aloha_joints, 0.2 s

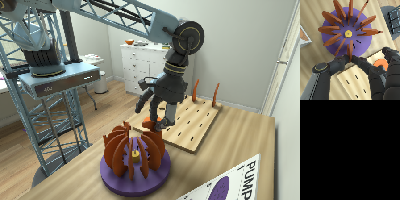R joints 29 58 66 90 -56 84 -110, 732 77 149, -17 -19 -97, -92 39 9, 0, tips 0 -13 175, 30 94 176, 0 10 177, -30 95 176. Torso joints 507. Camera 1031 -282 475, -60 66 -46, 74 67 -1
[0.499, 1.013, 1.145, 1.574, -0.973, 1.474, -1.915, 0.00, 0.000, -0.013, 0.175, 0.030, 0.094, 0.176, 0.000, 0.010, 0.177, -0.030, 0.095, 0.176, 0.507]

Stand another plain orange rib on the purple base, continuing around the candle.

[0.500, 1.016, 1.141, 1.580, -0.976, 1.466, -1.911, 0.00, 0.000, 0.001, 0.169, 0.030, 0.094, 0.176, 0.000, -0.010, 0.167, -0.030, 0.095, 0.176, 0.507]
